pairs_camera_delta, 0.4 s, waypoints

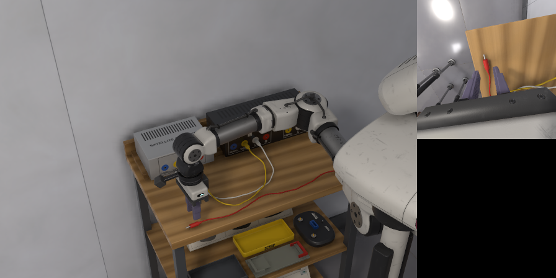R -42 202 1557, 4 80 60, -45 -52 72, 28. Base. Camera 1143, -5 -80 -59

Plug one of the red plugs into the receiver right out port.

position x=+3 y=+36 z=+28 rotation rx=+0.0 ry=+0.5 rz=+0.2
